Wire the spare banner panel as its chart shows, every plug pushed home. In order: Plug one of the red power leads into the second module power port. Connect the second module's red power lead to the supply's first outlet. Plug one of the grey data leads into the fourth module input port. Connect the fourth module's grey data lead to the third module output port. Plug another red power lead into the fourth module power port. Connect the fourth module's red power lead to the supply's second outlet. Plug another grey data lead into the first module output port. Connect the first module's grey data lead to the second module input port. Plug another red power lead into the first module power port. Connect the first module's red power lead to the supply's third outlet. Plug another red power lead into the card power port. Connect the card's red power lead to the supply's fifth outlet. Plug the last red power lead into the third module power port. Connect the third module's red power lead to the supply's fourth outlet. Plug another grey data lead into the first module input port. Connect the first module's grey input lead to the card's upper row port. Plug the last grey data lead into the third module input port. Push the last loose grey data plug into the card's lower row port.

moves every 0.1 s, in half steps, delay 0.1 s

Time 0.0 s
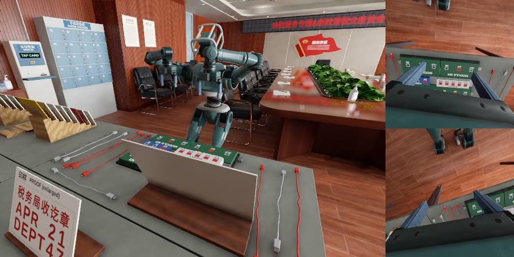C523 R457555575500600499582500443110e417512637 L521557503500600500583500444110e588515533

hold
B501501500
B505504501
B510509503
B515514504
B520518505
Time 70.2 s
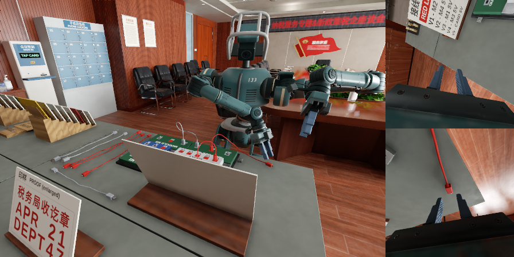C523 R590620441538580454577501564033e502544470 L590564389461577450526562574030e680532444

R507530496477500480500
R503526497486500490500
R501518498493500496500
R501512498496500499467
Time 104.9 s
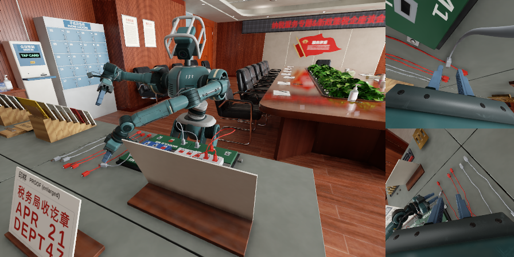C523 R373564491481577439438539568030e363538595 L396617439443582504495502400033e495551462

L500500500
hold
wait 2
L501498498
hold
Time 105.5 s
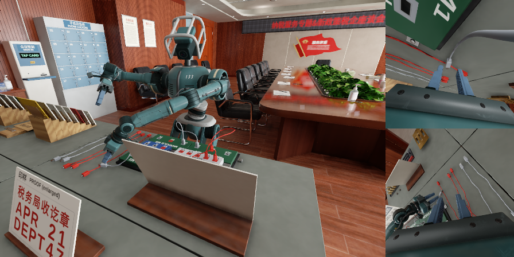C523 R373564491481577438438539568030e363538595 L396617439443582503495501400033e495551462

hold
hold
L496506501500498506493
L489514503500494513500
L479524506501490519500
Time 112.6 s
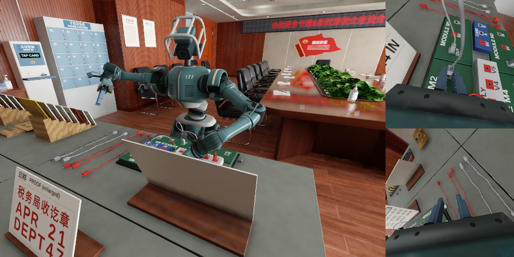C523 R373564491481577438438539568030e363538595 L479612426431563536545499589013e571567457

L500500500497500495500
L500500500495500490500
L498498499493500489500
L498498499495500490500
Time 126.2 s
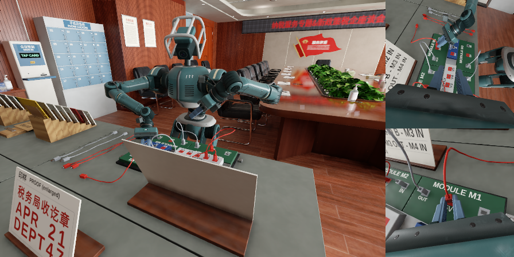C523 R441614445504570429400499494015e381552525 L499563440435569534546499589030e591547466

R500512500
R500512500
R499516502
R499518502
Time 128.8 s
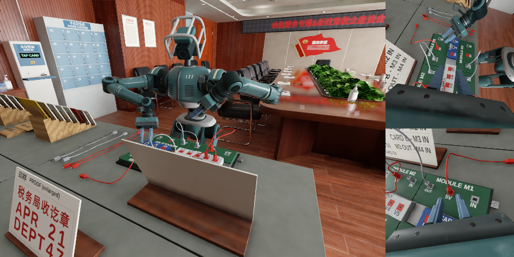C523 R440599460504570429400500494030e374541534 L499563440435569534546499589030e591548466

R498394541e487432536
R498392529e491430535
R498398520
R500410515
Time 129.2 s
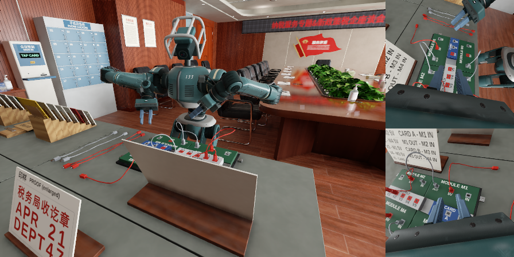C523 R440577468503570429400499494030e372527542 L499563440435569534546499589030e591547466

R500434508
R501456504
R501480502
R499494502
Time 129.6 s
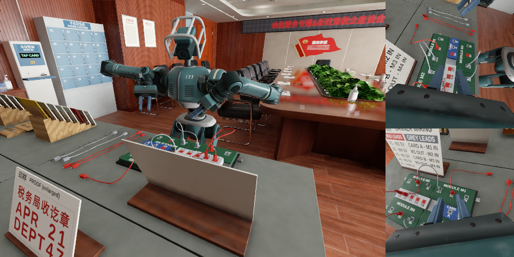C523 R440564470504570429400499494030e372523544 L499563440435569534546499589030e591547466

hold
hold
hold
B501503505
B502509513
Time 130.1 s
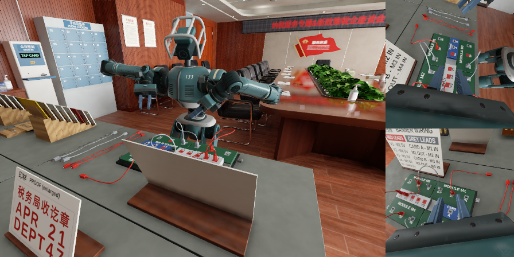C523 R440564470504570429400499494030e372523544 L500563440435569533545499589030e591547467

B502517522
R503500497 B503523530
B504528537
B505532543
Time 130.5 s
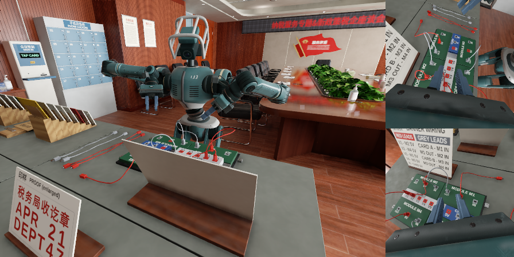C523 R455564461510570430401499486030e381523529 L517563436433569528538499593030e606547470

B505535547
B505536548
B505536548
B504534546
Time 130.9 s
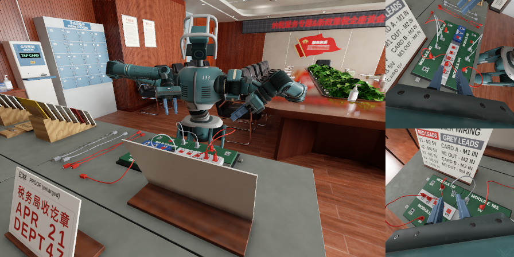C523 R482564448519571432404499472030e400523505 L547563432430569518525499597030e630547478

B504531542
B504526535
B503520528
B502514520
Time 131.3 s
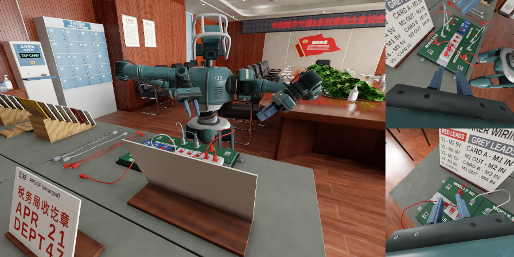C523 R506564440527571434408499462030e416523489 L572563431428568510513499599030e648547486

B501508511
hold
hold
hold
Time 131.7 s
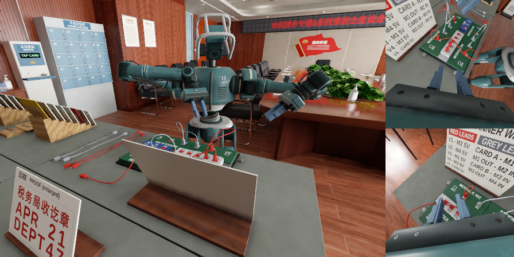C523 R508564440528571435408499461030e419523486 L575563432428569509512499599030e651547488

hold
hold
hold
hold
R484500497501498504503
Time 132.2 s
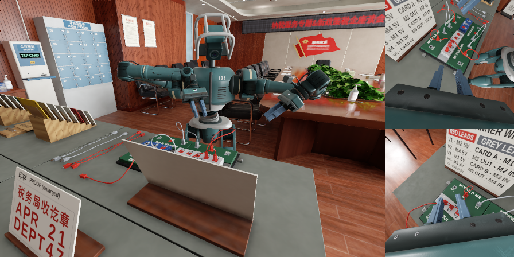C523 R508564440528570435408499460030e419523486 L574563432428569509512499599030e651547488

R464500493503496509500
R433502488508494515500
R408502485511492520500
R387502480513488527500
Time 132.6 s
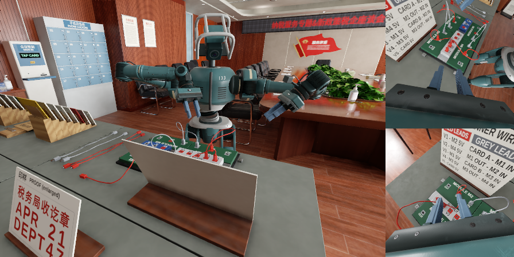C523 R493564437522577440411491455033e412524493 L575563432428569509512499599030e651547488

R375504479514486529500e454510561
R371504478516486530500e462508555
R373502478517484528500e472510546
R373502478519484529500e476512537
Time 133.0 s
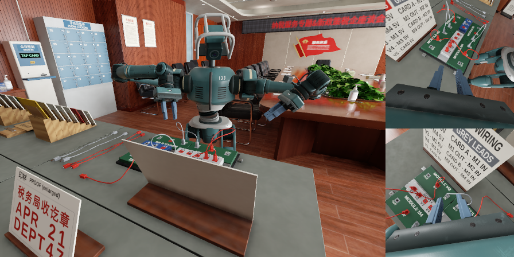C523 R470565433512586450418480446033e403527505 L575563432428569509512499599030e651547488

R372502480519484529500e484510526
R372504480519482527500e490506518
R373506478519482527500
R373510478520482525500
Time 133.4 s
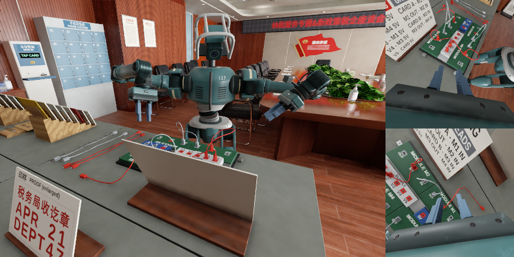C523 R443566428500593463430474433033e401529509 L575563432428569509512499599030e651547488

R375516479520482525500
R379528480520482525500
R382538481522482523500
R391554482523482522500e510508474
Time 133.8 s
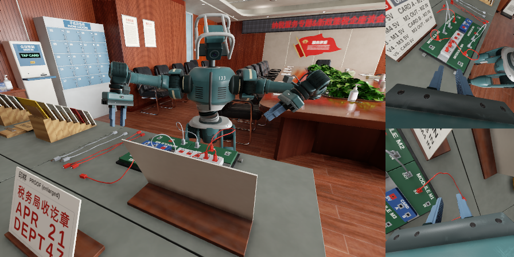C523 R417571424488597477444474421033e401531507 L575563432428569509512499599030e651547488

R396568483523480522500e513506472
R407582484523480520500e515516465
R414592487525480520500
R424600488526482518500
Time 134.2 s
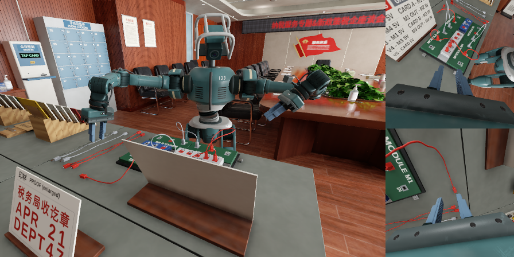C523 R395590421476597494460485410033e404534500 L574563432428569509512499599030e651547488

R432602490524482518500
R442598491523482515500
R452590492521484513500
R467568492516488509500
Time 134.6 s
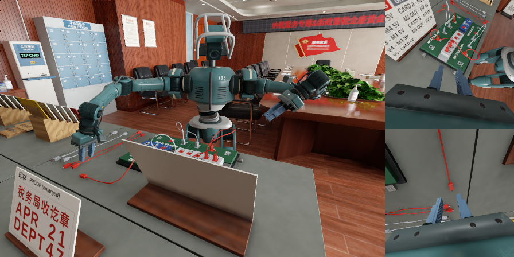C523 R384608419467594506471496405033e411543489 L575563432428569509512499599030e651547488

R479544494510492507500
R490522497
R498508499501498502500
hold
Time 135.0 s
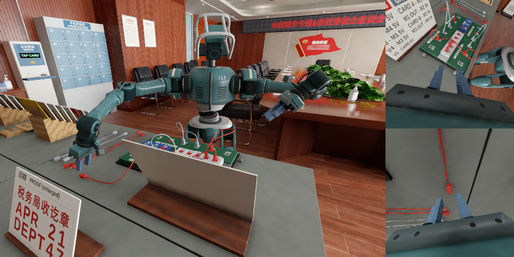C523 R381614419464593509474500403033e414547486 L575563432428569509512499599030e651547488

hold
R499504498501502504500
R496512499503504511500
R494524500508506521500
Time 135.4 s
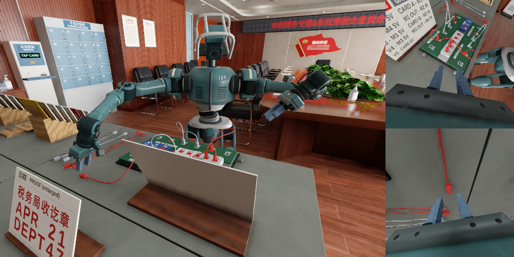C523 R380615418459590511472500404033e415547484 L575563432428569509512499599030e651547488

R491532502510508530500
R491536502509510532500
R491534502508508530500
R496528501507506519500
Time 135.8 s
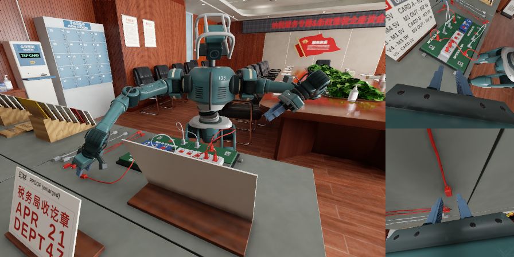C523 R378622419443580519467500406033e423554478 L575563432428569509512499599030e651547488

R498524501503502509500
R498516499501500504500
R498510499
hold
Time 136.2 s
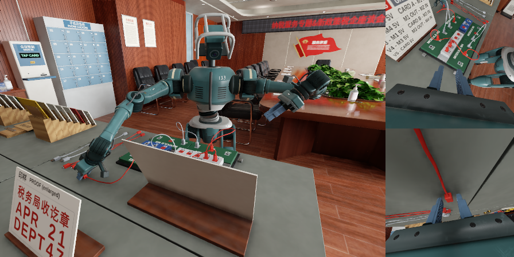C523 R378626419440577521466499406033e427558476 L575563432428569509512499599030e651547488

R500502500
R500500500500500500467
hold
R500500500
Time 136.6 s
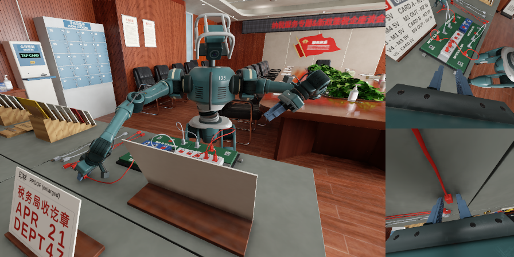C523 R378626419440577521466499406022e427558476 L575563432428569509512499599030e651547488

hold
hold
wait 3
R502492501
R504482501
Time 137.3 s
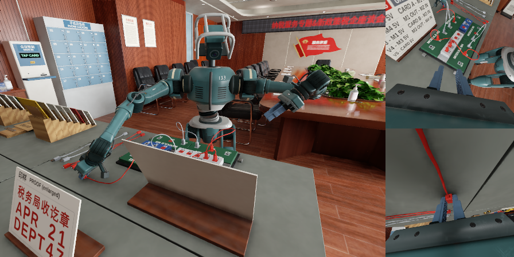C523 R378626419440577521466499406015e427558476 L575563432428569509512499599030e651547488

R509466505497502495500
R518454510495502490500
R533440516491500483500
R548430521488500478500
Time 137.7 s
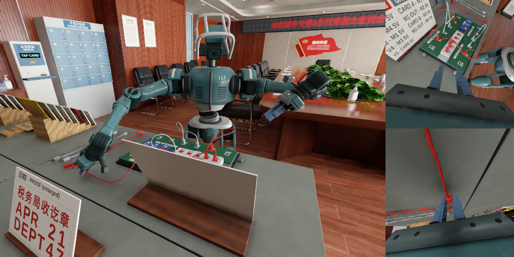C523 R381618420443580519466498406015e418548482 L575563432428569509512499599030e651547488

R559428526487502473500
R567428529486502471500
R572432530486502469500e459454561
R576434531486502469500e464466558
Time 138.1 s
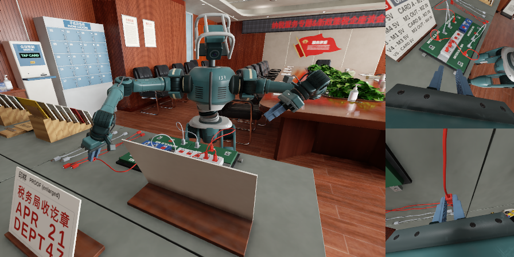C523 R395601426462592509465495407015e407537495 L575563432428569509512499599030e651547488

R580440533486502469500e469476555
R584444534486502469500
R588452535486502469500
R594458535486502469500
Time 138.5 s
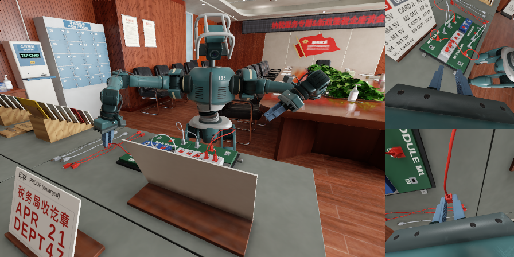C523 R410591433480598501463494407015e401534506 L575563432428569509512499599030e651547488

R596466535486502469500
R598468534486502469500
R599472532489502467500
R602474529489502467500
